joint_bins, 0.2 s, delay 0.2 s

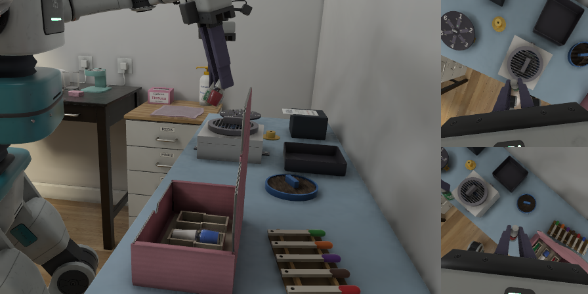R joints 112 42 -92 110 -84 85 54, 479 -143 237, 30 8 -95, 25 -97 -1, 20. L joints 102 29 -92 84 -82 94 -109, 522 141 184, 4 1 -100, 26 -96 0, 20. Torso joints 308. Base. Camera 318 -887 344, 20 93 -31, 98 -20 5

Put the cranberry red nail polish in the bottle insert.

128 127 128 128 128 129 129 31 128 128 128 128 128 128 128 31 128 129 128 103
